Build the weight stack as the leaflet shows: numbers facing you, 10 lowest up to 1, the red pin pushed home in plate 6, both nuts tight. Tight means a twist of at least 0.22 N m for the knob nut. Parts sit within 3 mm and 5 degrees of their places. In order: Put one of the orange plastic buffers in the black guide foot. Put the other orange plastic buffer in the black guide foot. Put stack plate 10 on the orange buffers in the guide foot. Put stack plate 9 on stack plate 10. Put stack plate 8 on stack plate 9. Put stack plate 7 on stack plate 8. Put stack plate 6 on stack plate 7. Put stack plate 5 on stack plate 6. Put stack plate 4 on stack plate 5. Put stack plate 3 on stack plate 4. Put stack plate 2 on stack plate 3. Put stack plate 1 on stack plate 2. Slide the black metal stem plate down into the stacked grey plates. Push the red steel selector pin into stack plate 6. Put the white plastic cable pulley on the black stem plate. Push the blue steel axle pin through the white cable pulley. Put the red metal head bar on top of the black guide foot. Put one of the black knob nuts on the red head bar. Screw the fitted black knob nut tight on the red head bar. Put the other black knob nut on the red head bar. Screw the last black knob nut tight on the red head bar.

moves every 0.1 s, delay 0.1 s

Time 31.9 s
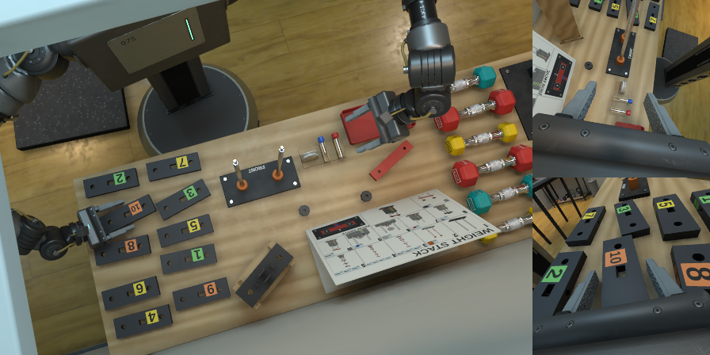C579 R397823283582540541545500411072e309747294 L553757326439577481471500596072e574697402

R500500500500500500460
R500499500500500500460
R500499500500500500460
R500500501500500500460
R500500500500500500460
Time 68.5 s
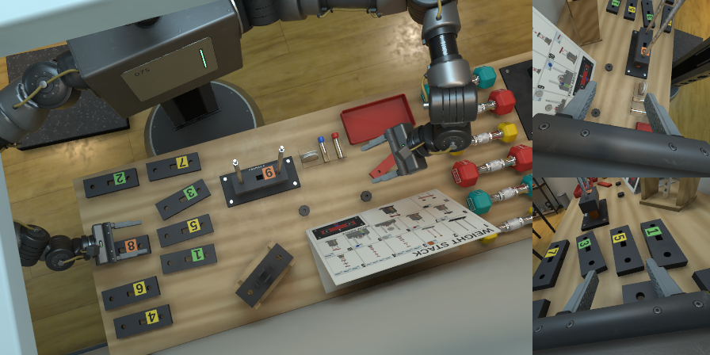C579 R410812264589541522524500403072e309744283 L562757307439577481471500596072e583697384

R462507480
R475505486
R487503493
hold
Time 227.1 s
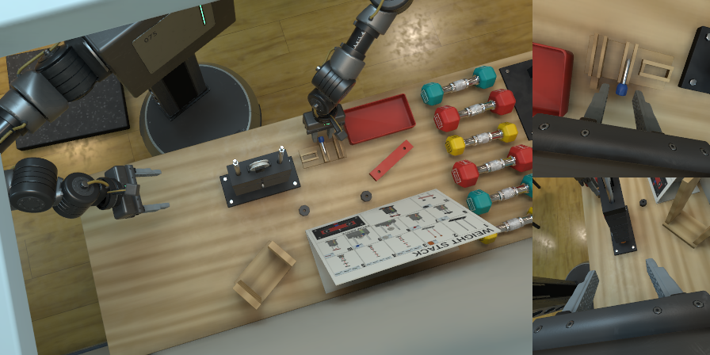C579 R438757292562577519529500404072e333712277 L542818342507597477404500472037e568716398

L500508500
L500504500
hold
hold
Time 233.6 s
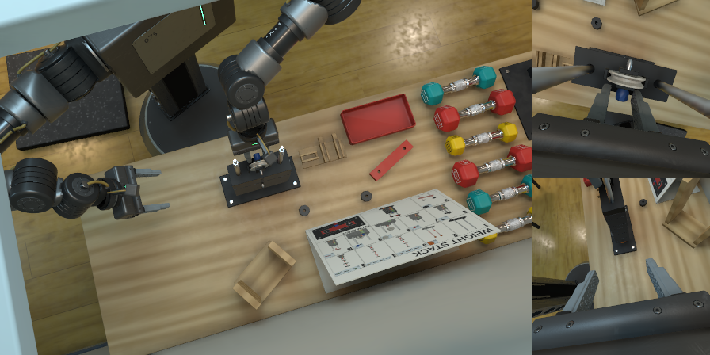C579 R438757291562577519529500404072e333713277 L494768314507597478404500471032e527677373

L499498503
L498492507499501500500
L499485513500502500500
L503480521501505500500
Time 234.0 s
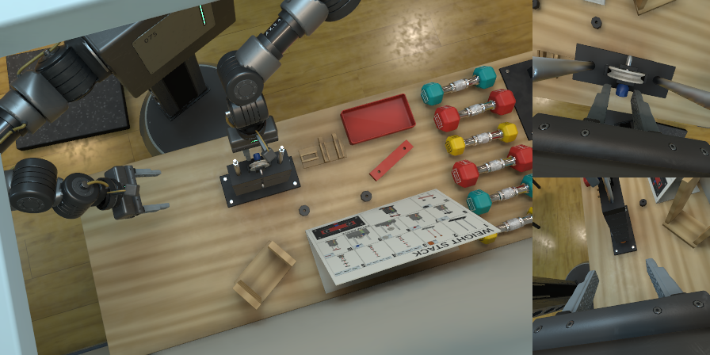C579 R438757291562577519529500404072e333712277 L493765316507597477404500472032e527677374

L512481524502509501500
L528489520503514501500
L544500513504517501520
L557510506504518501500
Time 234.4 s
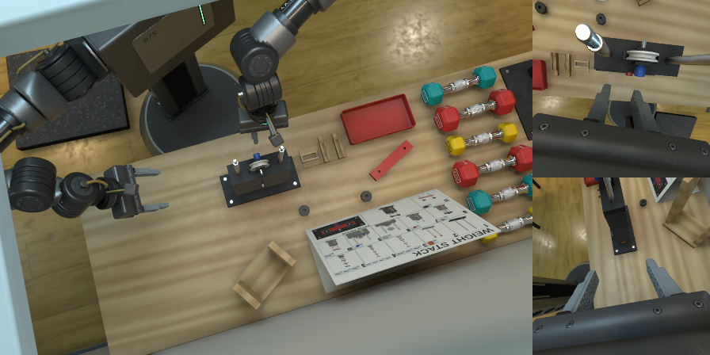C579 R437757292562576519529500404072e333713277 L501759325503598479401500487032e534672384

L561515501504517500500e530514519
L558516500503515500500e523512515
L547512501502511499500
L532508501501507499500
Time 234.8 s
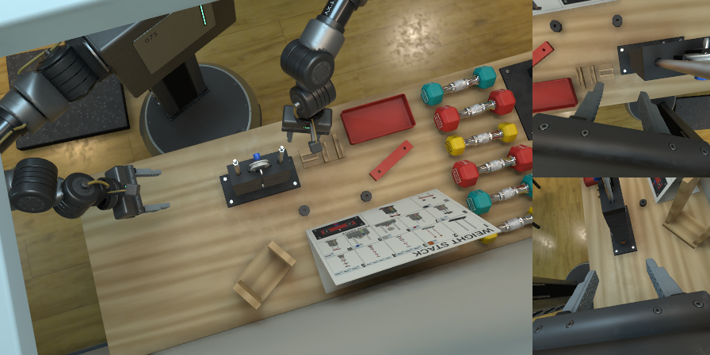C579 R438757292562577519529500404072e333713277 L525765325498599484400499510052e547678392

L519505500
L508502500500501500500
hold
hold
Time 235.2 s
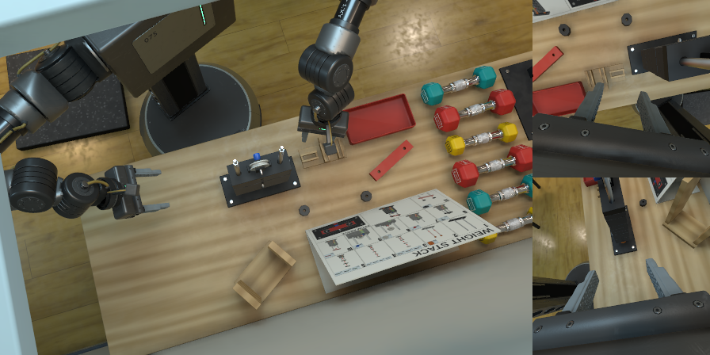C579 R438757292562577519529500404072e333712277 L532767326497599485401500514052e550680394

hold
hold
B502500500
B512500500
B528500500
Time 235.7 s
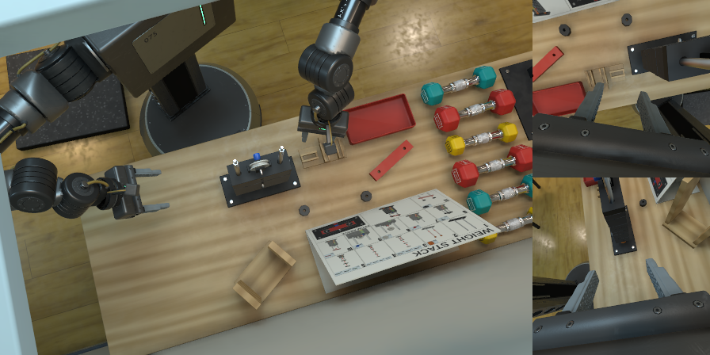C579 R438757291562577519529500404072e333712277 L532767325498599485401500514052e550680394

L502502497501500500500 B542500500
B551500499
B556500499
B553500499
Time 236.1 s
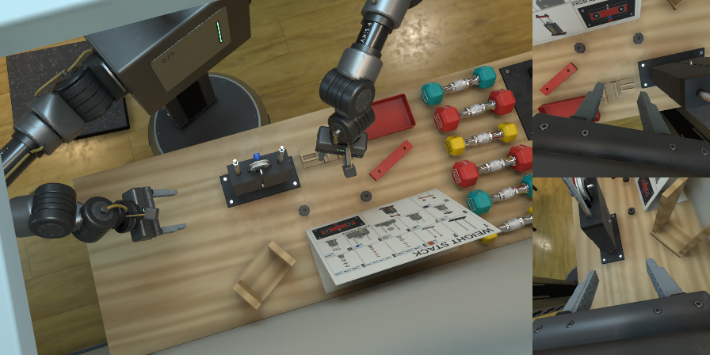C579 R451757277562577519529500404072e343712265 L544767311498599485401500514052e561680381

B544500500
B532500500
B516500500
hold
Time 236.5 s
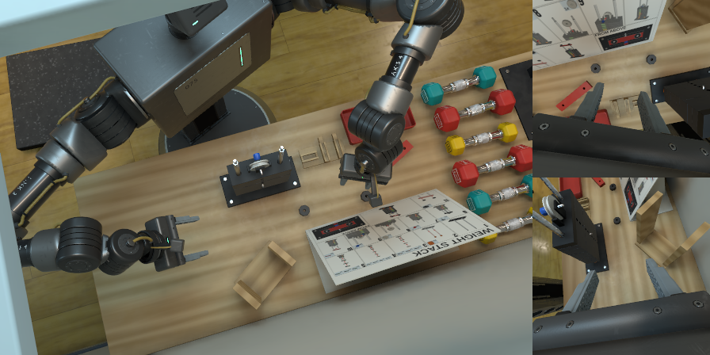C579 R462757263561577519529500404072e356712250 L556767297498599486401500514052e573680366

hold
hold
hold
hold
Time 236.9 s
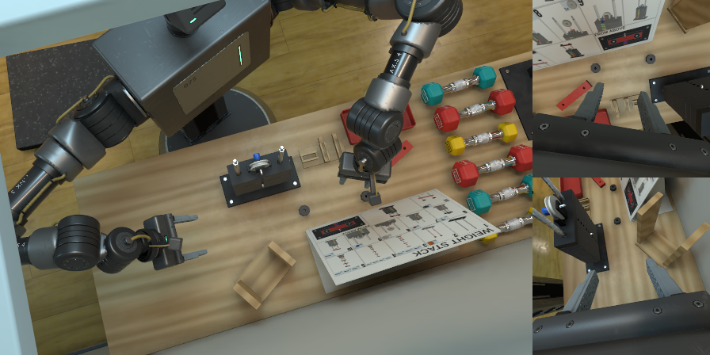C579 R461757265562577518529500404072e356712250 L555767298498599485401500514052e574680366

L506507502
L510513508500502500500
L519525515501506500500
L529536520502510500500
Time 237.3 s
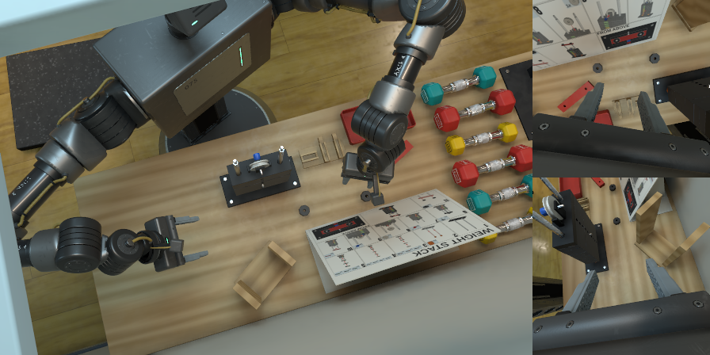C579 R461757264562577519529500404072e357712249 L558770300498599485401500516052e576681366

L536545524504516499500
L539549526504520499500
L540550527504522498500e523535510
L539549528504523497500e524541512
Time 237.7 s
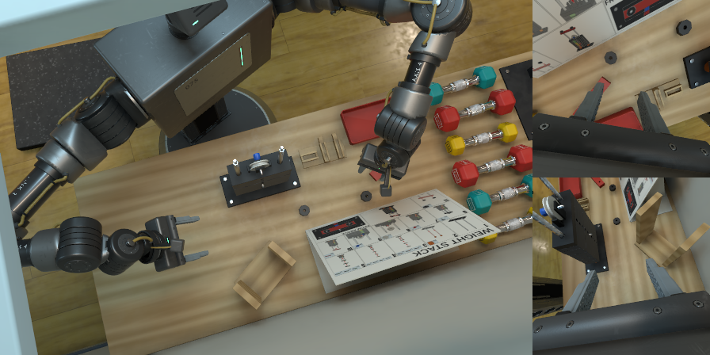C579 R462757264562577519529500404072e356712249 L573789309496600491408500539052e584691370

L540550528505523497500e522546511
L540550527504522497500e518543511
L536544524503519497500e514537511
L530536520502514497500e510530509
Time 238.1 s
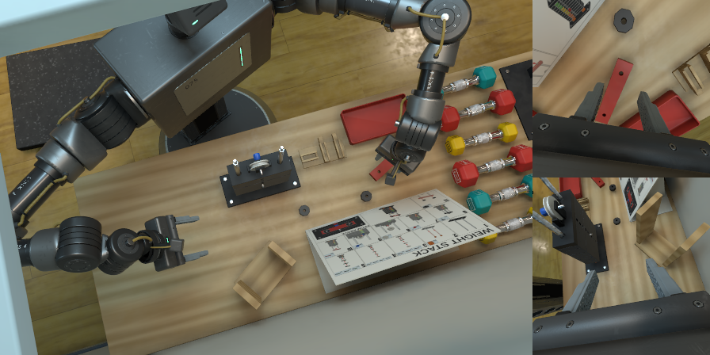C579 R462757264562577519529500404072e356713250 L589810321498600498425499566052e593709375

L520524514501508498500
L512514508501504499500
L505506503
L501502501500501500500
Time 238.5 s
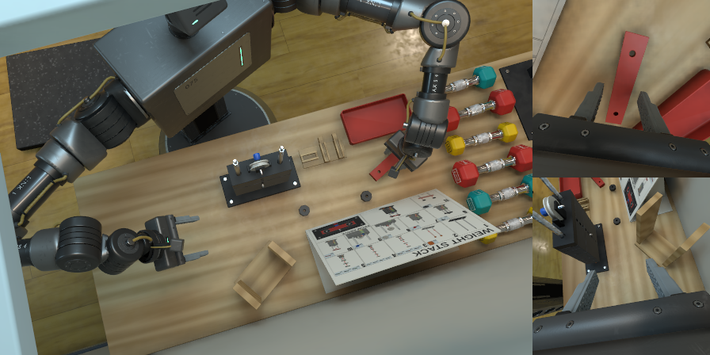C579 R462757264562577518529500404072e356712250 L597819326500600501432499574052e596717378

L500500500
hold
hold
L496500496
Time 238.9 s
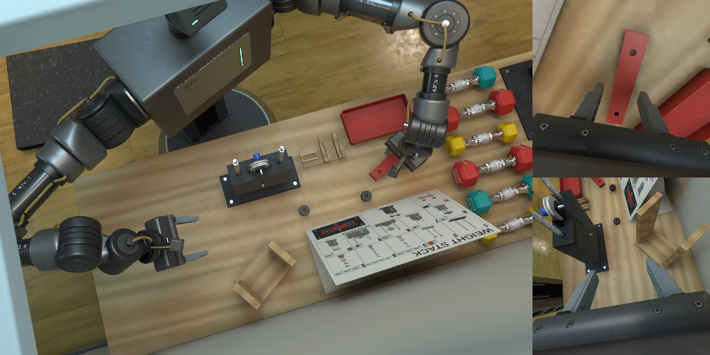C579 R462757264562577519529500404072e356712250 L597819326500600500433500574052e596718378

L492500493
L489500491
L489499491
L490500491
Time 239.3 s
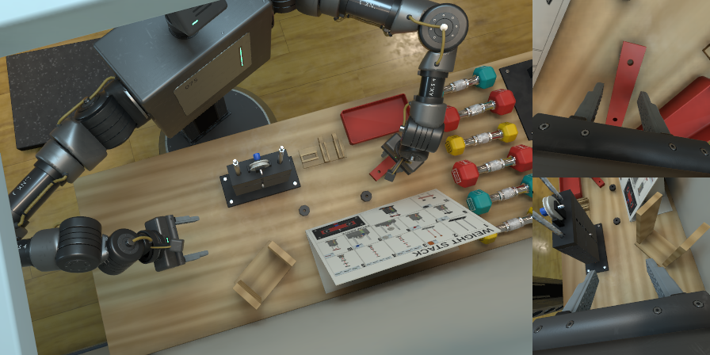C579 R462757264562577519529500404072e357712249 L594819323500600500433500574052e595718376

L493500493
L496500496
hold
hold
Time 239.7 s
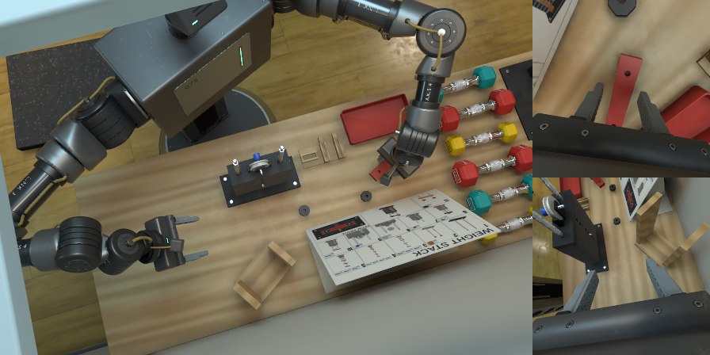C579 R462757264562577519529500404072e357712249 L591819321500600500433500574052e594718373

hold
L504500504
L507500508
L510500510
L511500510
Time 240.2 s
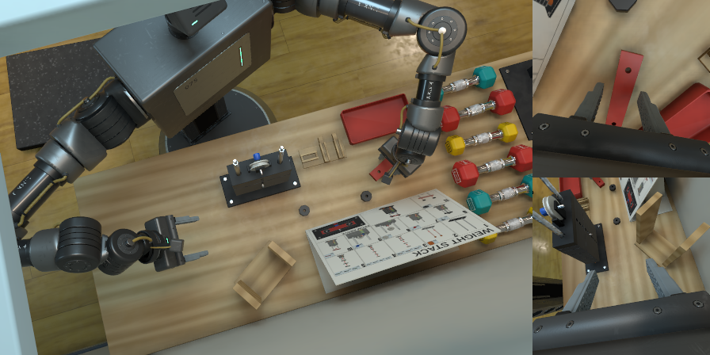C579 R462757264562577519529500404072e356712250 L592819322500600500433500574052e595718375

L509500508
L507500506
L504500504
hold
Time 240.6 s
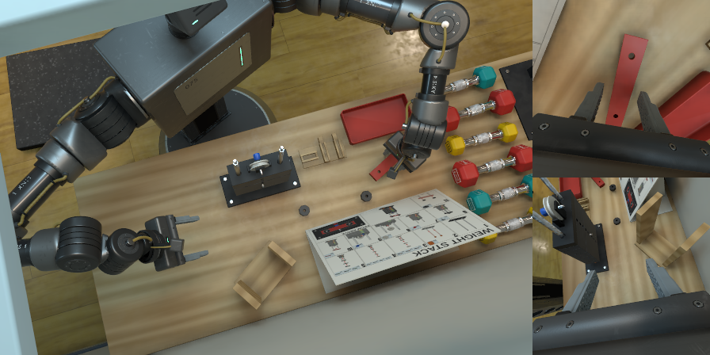C579 R462757264562577519529500404072e356712250 L596819325500600500433500574052e596718378

hold
hold
L500504500
L501509500
L501514500
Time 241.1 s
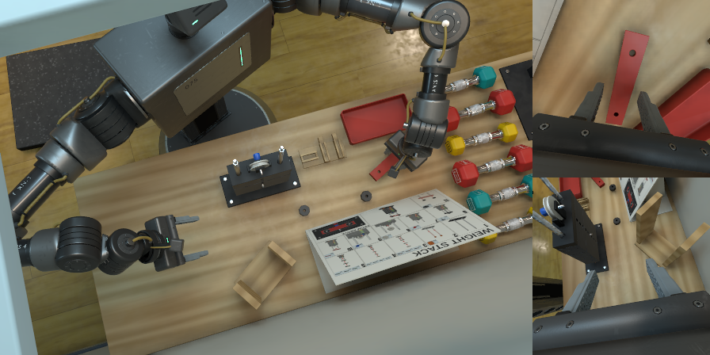C579 R462757264562577519529500404072e356712250 L597820326500600500433500574052e596718378

L501515500500499500500
L500512500
L499508500
hold
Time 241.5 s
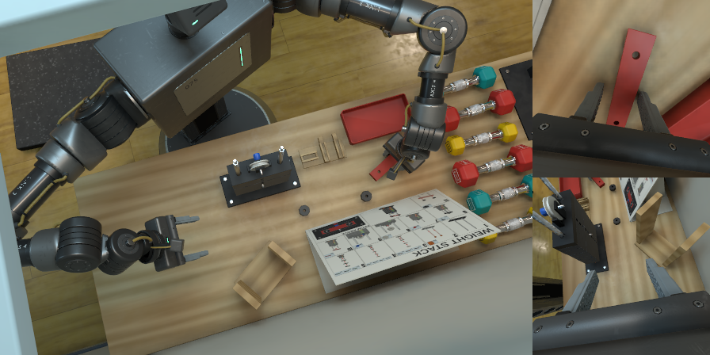C579 R462757264562577519529500404072e356712250 L597825326500600501432499573052e596722377

hold
hold
L501500500500500500460
L501500500500500500460
L500500500500500500460
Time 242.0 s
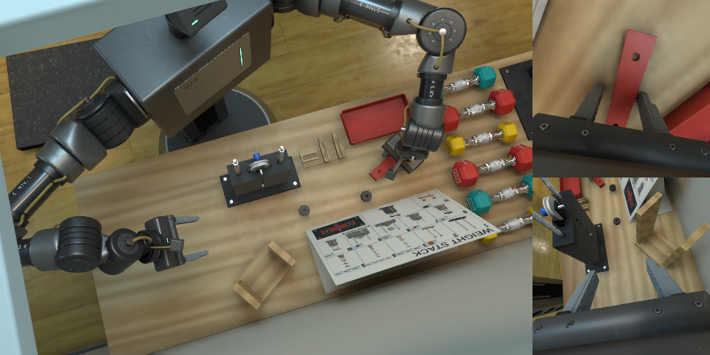C579 R462757264562577519529500404072e356712250 L597826326500600500432500573052e596723377

L500500501500500500460
hold
hold
L500500500
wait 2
L500491500
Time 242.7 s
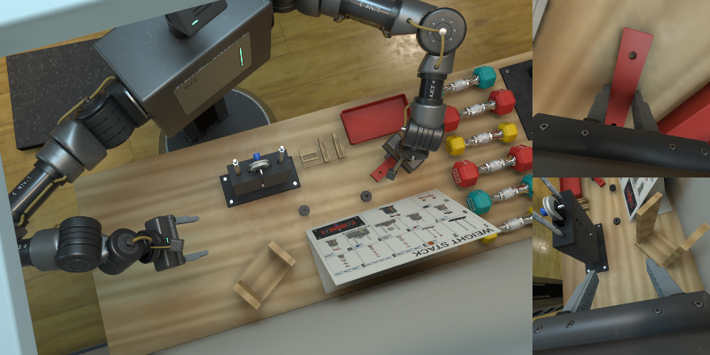C579 R462757264562577519529500404072e356712250 L597826326500600500432500573032e596723377

L500480500500501500500
L500462500500502500500
L499448500500503500500
L499436500500504500500e495458510
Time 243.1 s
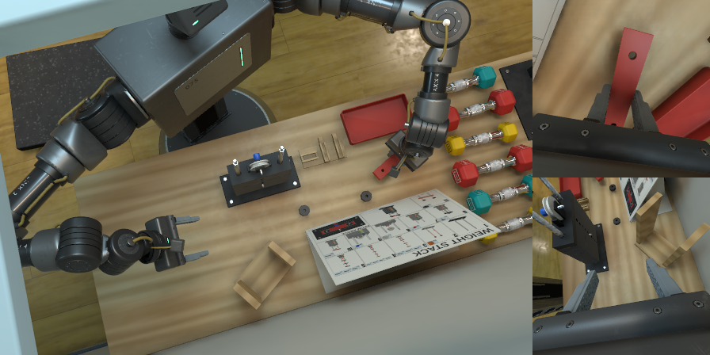C579 R462757264561577519529500404072e356712250 L597816326500600500433500575032e596718379

L499431500500504500500e492455509
L496431499501505500500e489455508
L491433498501506500500e487459506
L480438497500506500500e485461504
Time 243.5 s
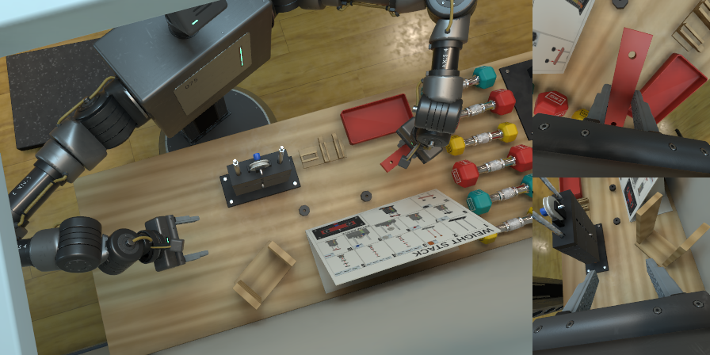C579 R462757264562577519529500404072e357712249 L596788326500600500439500579032e594700383

L469443494500505500500e482462501
L457447492500505500500e475457496
L450452492501506501500e473460494
L447452491501506501500e470460493
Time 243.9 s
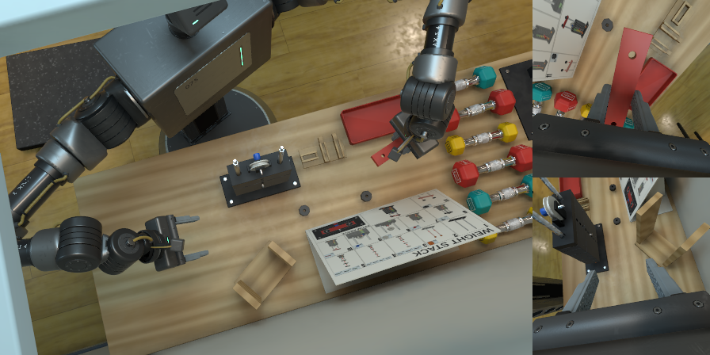C579 R462757264561577519529500404072e357712249 L582766323501600500445500583032e586684384

L447453491500506500500e466460494
L447453491500506500500e464462494
L446454491500506500500e465468493
L445458490500505501500e467474491
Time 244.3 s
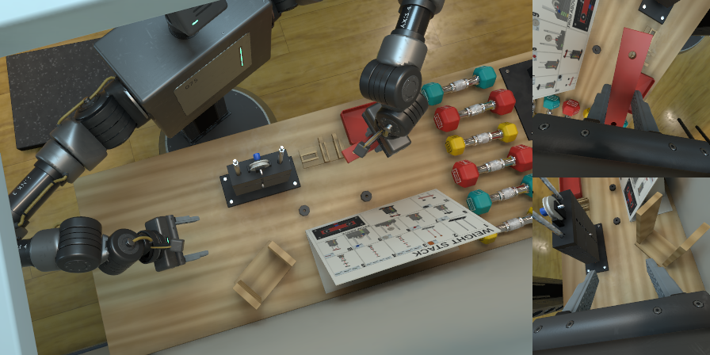C579 R462757264561577519529500404072e357712249 L561746320501600500452500588032e573668382

L443463489500505501500e462473491
L440471489500505501500e459475490
L435477488500506500500e460480486
L432483488500506500500e463487481
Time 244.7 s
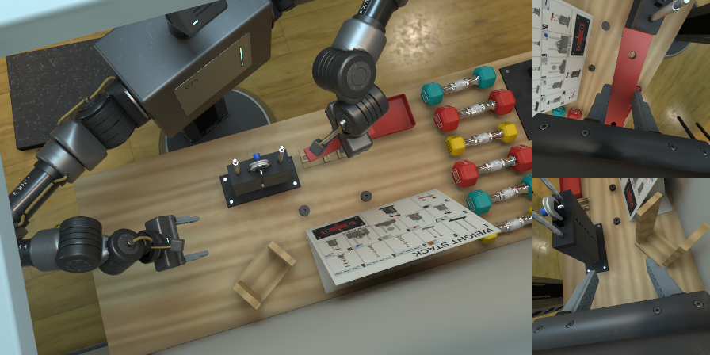C579 R462757264561577519529500404072e357712249 L537732315501600500459500591032e557656378

L432486488500506501500e464491479
L435490489500506501500e466496478
L439493489500505501500e468499476
L449502491500504501500
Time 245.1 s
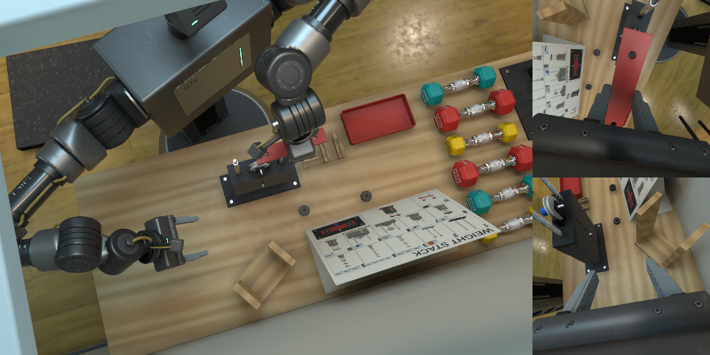C579 R462757264562577519529500404072e357712249 L510727311501600501467500594032e542652370

L463511494500504501500
L479516497
L493514498
L499509500
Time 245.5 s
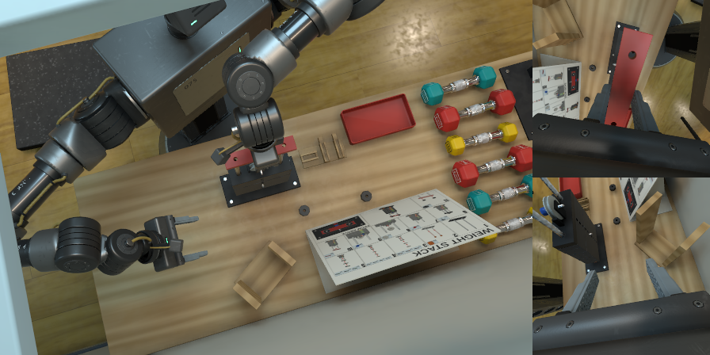C579 R461757264562577519529500404072e357712249 L496731308500600501471499596032e534654361

hold
hold
hold
hold
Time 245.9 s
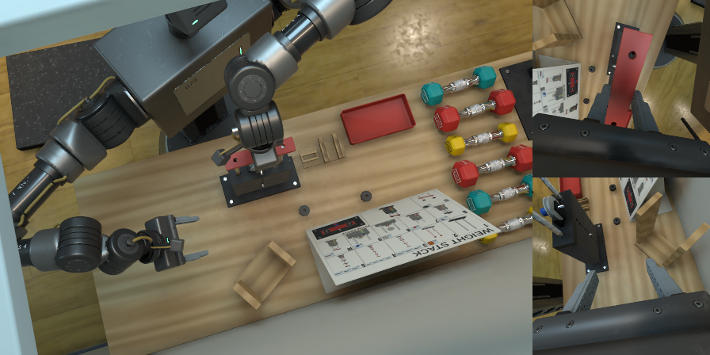C579 R462757264562577519529500404072e357712249 L496733308500600501471499596032e535655360

L500503501499501501500
L500506502498501502500
L500508502
L501507501
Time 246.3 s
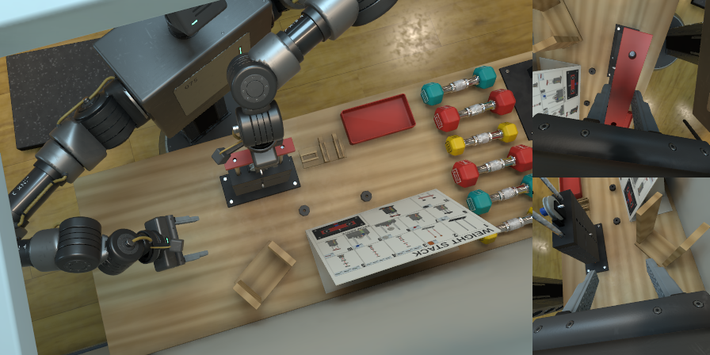C579 R462757264562577519529500404072e356712250 L496735309498600499472501596032e537656360

L501507500
hold
hold
hold
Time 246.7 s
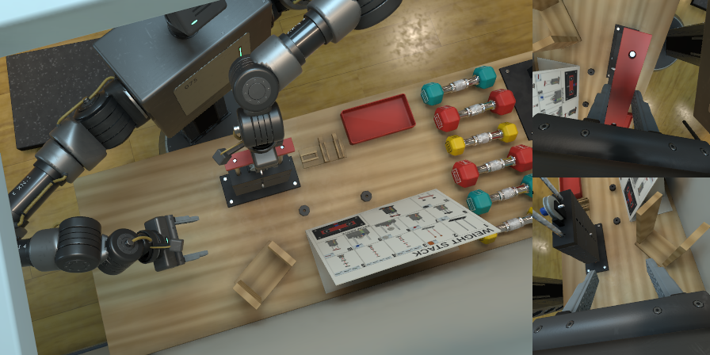C579 R461757264562577519529500404072e356712250 L496737309498600499471500596032e538657359

L501505500
L500511500
L500512500
L500509500
hold
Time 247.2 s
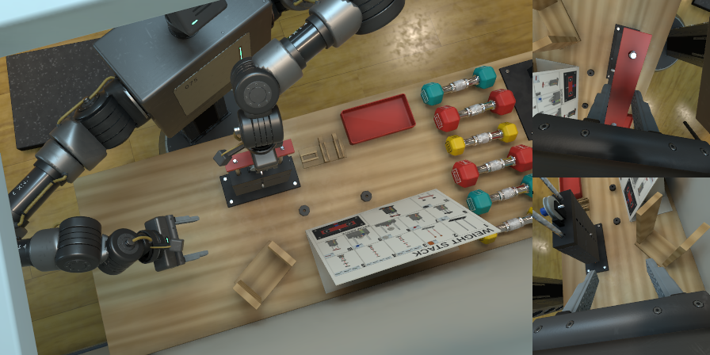C579 R462757264562577519529500404072e356712250 L496740309498600499471500596032e540659357

hold
hold
L500500500500500500500
hold
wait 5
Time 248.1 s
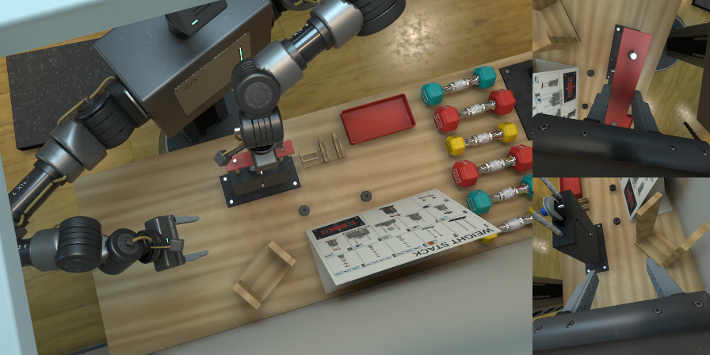C579 R462757264562577519529500404072e357712249 L496741309498600499471501596032e540659357

hold
L500499500500500500516
L500500500
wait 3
L500495501
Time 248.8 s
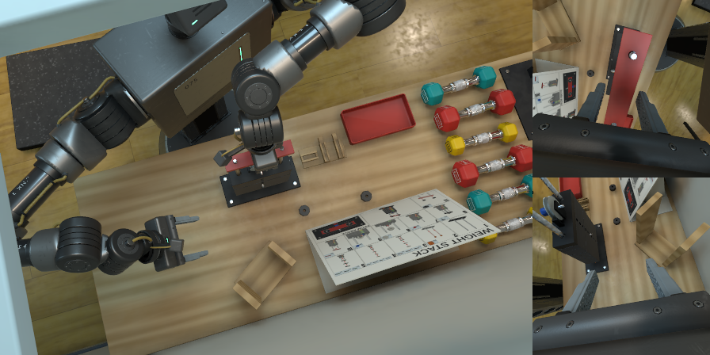C579 R462757264562577519529500404072e356712250 L495741309498600499471501596048e540659357

L501488501500499499500
L504477500500496499500
L509467499501493500500
L523468497500489500500
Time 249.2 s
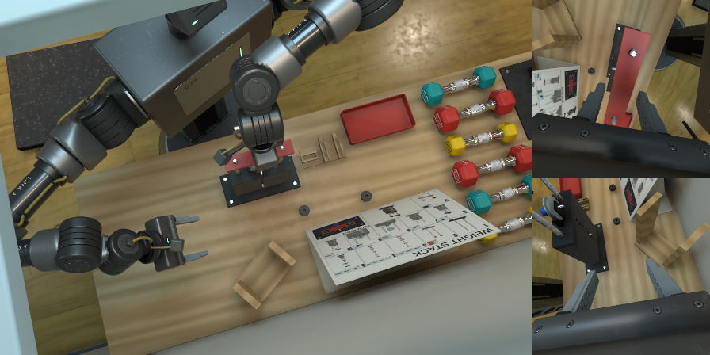C579 R462757264562577519529500404072e357712249 L496736309499600499469501595048e538657359

L539478495500485500506
L553492493500482500500
L564503491501480500500
L567512490501480500500e521506507
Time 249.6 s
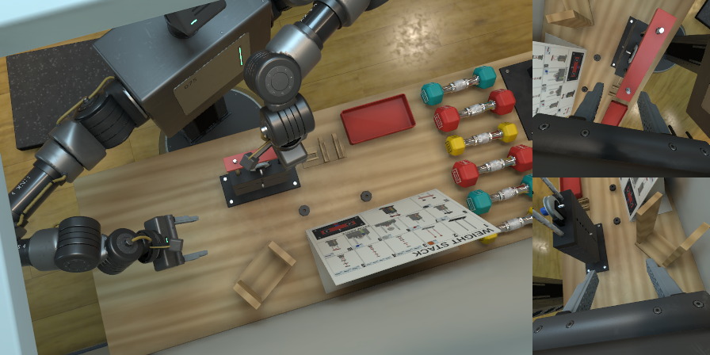C579 R461757264562577518529500404072e356712249 L510726307499600499451500587054e541654366

L566518490500480499500e520507505
L560525492500480499500e524514500
L556535493500480499500
L554544492500480499500
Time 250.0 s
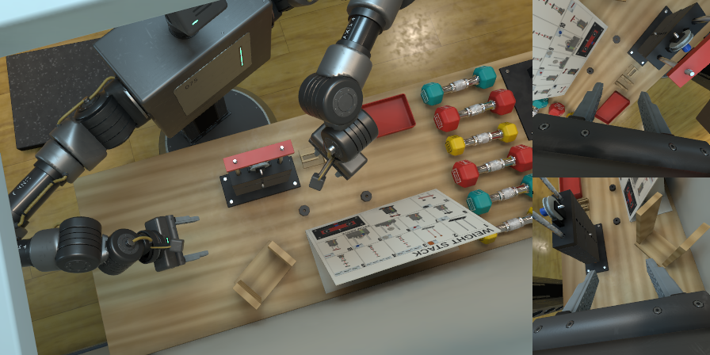C579 R462757264562577518529500404072e357712249 L537733303499600499428500570054e551658367

L552548492500480499500
L550550492500480500500
L549550493500480500500
L545552494500480499500
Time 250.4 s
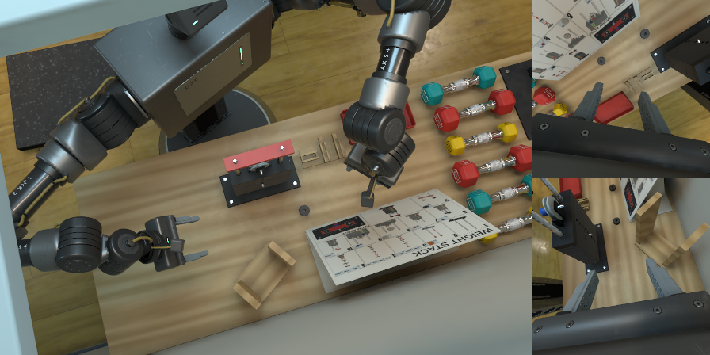C579 R462757264562577519529500404072e356712249 L558752300499600500412499547054e564671363

L538555495500481499500
L527560496500480499500
L517564497499480499500
L507566498499481499500
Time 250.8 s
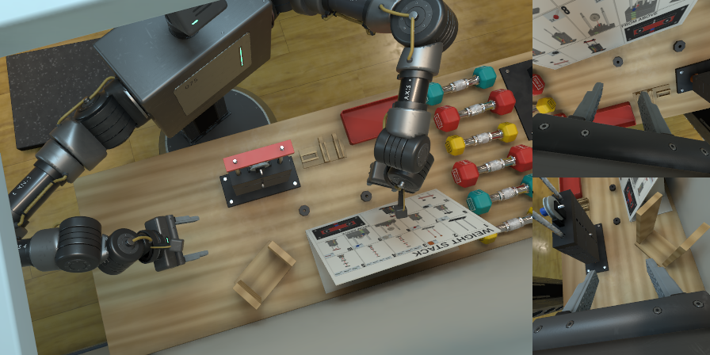C579 R462757264562577518529500404072e356712250 L574775298499600500402499520054e574687358

L502568499500481500500
L500566500500482500500
L499561500500485500500
L499548500500490500500
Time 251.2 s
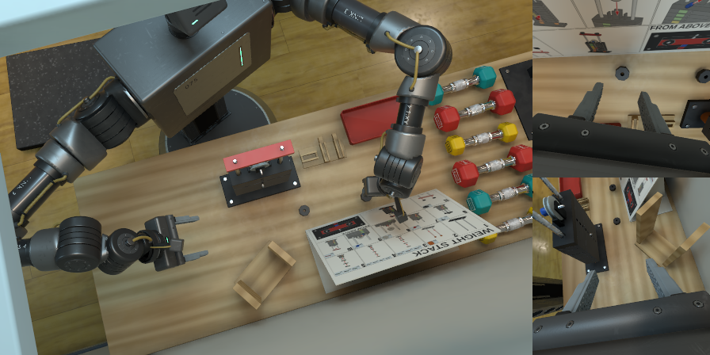C579 R462757264562577518529500404072e356712250 L576802297499600500400500493054e580706354

L500532500500494500500
L500517500
hold
hold
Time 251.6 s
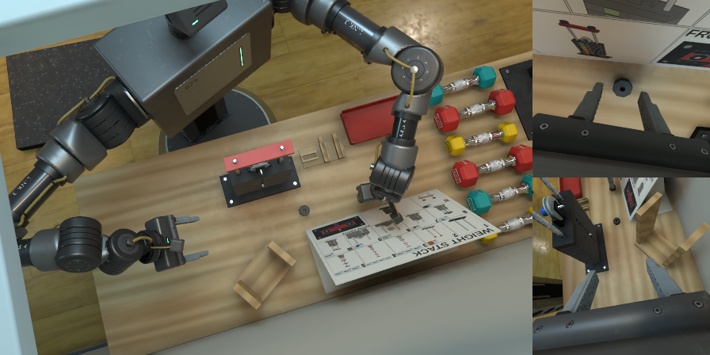C579 R462757264562577519529500404072e357712249 L576817297499600501402499482054e580718351

hold
hold
L499505501
L498510501500501500500
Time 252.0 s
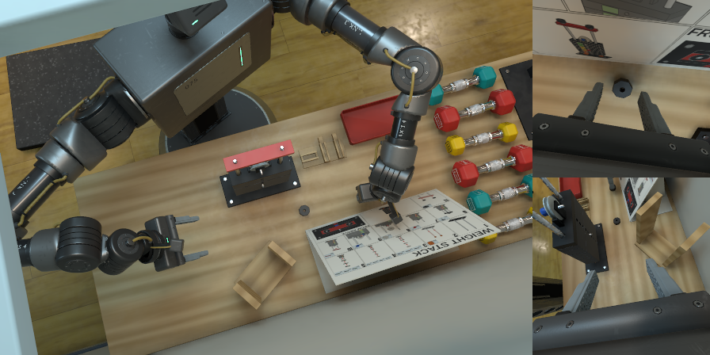C579 R462757264562577519529500404072e357712249 L576818297499600500402499482054e580718351

L498515502500502500500
L498517501
L499514501
L500508500
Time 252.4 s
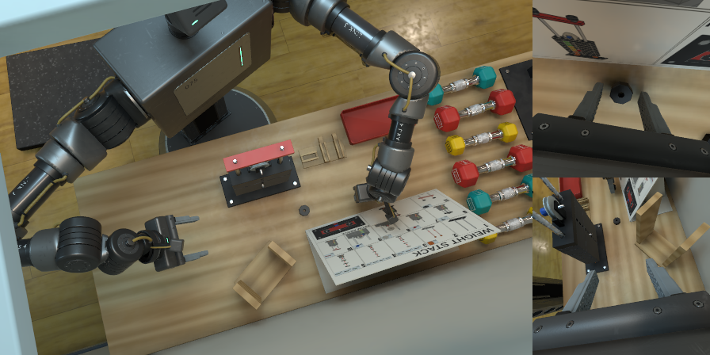C579 R462757264562577519529500404072e357712249 L575824298499600501401499484054e580722351

L500503500
hold
hold
L500500500500501500460
L500500500500501500460
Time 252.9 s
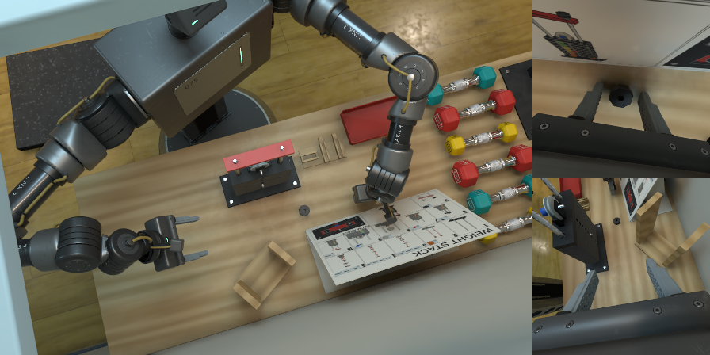C579 R462757264562577519529500404072e356712250 L575825298499600500401499484054e580723350

L500500500500500500460
L500499500500500500460
L500499500500500500466
hold
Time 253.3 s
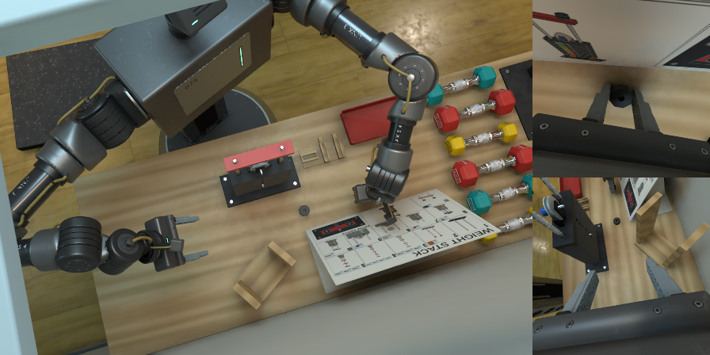C579 R462757264562577519529500404072e356712250 L575825298499600501401499485033e580723350

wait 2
L500492501500499500500
L499482501500498500500
L495467501500493500500
L489455502500488500500
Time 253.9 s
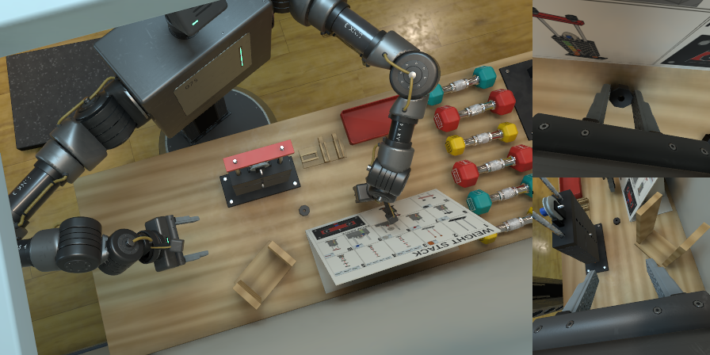C579 R462757264562577519529500404072e357712249 L575822298499600500401500483033e581721351

L481446504500481500500e500464510
L475442506500476500500e497462509
L471439507501472500500
L470441508501471500500e490461507
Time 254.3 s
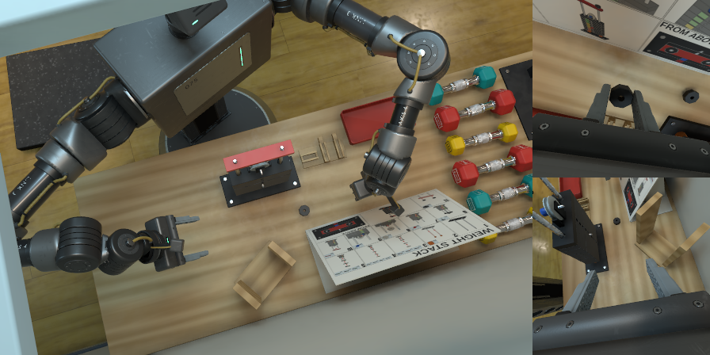C579 R462757264562577519529500404072e357712249 L568801299500600499409499460033e581707355

L469441507501471500500e485456507
L468441507501471501500e479450508
L467440507500470501500e476450510
L467441507500470501500e474453511
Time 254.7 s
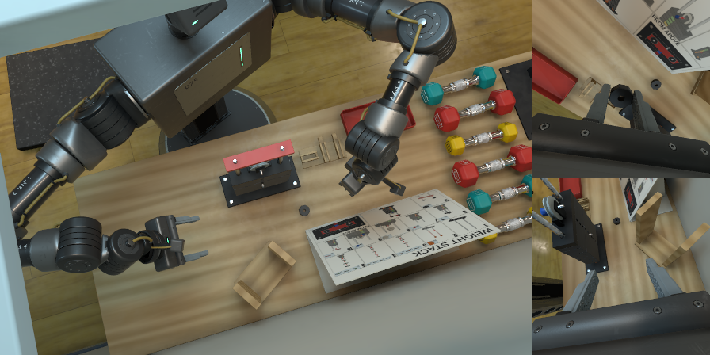C579 R462757264562577519529500404072e357712249 L556776302500600500433500426033e575689358

L465443507501471501500e473457511
L462446508501471501500e470458511
L458450509501471500500e471465510
L453453510500470500500e468466511
